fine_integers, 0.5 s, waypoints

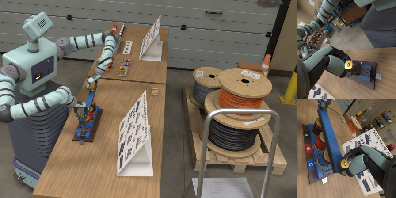R 534 -147 997, 0 -1 -100, 50 87 -1, 26, tips 13 19 105, 20 58 106, 4 58 106. L 422 94 998, -1 1 -100, 27 96 0, 27, tips 13 -19 105, 21 -58 106, 6 -58 105. Base. Camera 1468 -1171 2085, -37 73 -58, 87 49 6
53387,-14749,99742,-8045,-30352,96,2629,1277,1941,10464,2027,5850,10587,449,5810,10579,42153,9445,99754,-4259,-31036,-86,2665,1307,-1873,10485,2096,-5794,10582,551,-5803,10526,0,0,0

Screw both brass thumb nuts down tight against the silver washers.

53397,-14699,99723,7293,-30559,7,3441,1272,1592,10467,2024,6303,10594,453,6242,10578,42041,9576,99758,11188,-29267,-52,3388,1311,-1572,10482,2000,-6287,10587,551,-6103,10526,17,-1,-1
